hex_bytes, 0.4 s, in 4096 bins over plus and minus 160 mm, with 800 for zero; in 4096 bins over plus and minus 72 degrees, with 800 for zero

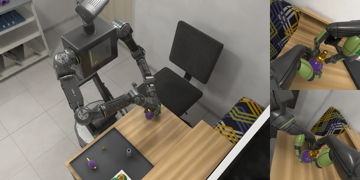R 122 1242 816, 2 100 4, 98 -2 19, 22, tips 16 29 124, 23 66 125, 6 65 125, -10 43 56, -22 42 51. L 125 1288 818, -43 49 -76, -87 -1 49, 48, tips 15 -14 124, 21 -75 125, 4 -79 126, -13 -77 122, -28 -74 109. Base. Camera 1332, 2 79 62, 100 -2 0

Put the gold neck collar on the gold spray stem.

8048007FF7C77DBCE7EDC8007E88027F77FE7FE8027EE7F6800800800800800800800800800800800800A80800800800800800800800800800800800800800800800800800800
